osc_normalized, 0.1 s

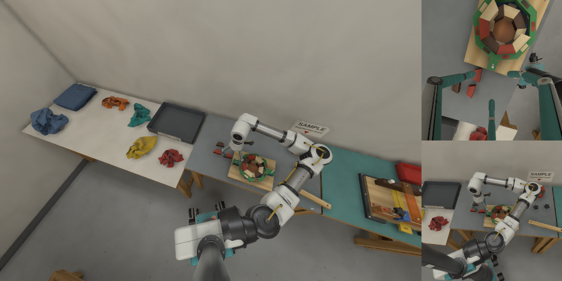R 407 -240 168, 1 -2 -100, -75 66 -2, 84, tips 0 -49 200, 41 24 200, -42 24 199. Base. Camera 52 -23 1045, 49 -9 -87, -19 -98 -1

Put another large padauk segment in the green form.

[0.137, 0.096, -0.102, 0.017, -0.003, 0.066, 0.04, 0.000, 0.000, 0.000, 0.000, 0.000, 0.000, 0.000, 0.000, 0.000, 0.000, 0.000, 0.000]
